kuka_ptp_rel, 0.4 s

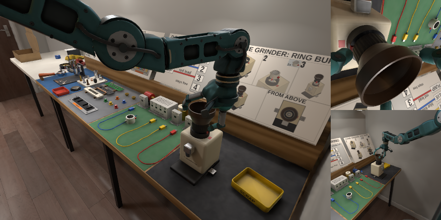R joints 21 52 41 -4 -93 -95, 619 -123 1037, 16 56 -81, 23 78 58, 101, tips 0 -59 152, 51 30 152, -50 29 153. Torso joints 835. Base. Camera 166 -449 1355, 57 65 -49, 75 -67 -1

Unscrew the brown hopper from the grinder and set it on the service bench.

PTP_REL {A1 -1.81, A2 -12.88, A3 25.13, A4 1.45, A5 -14.29, A6 41.28}
GRIP(101.1)
SET_base({forward -0.1, left 0.0, turn_left 0.05})
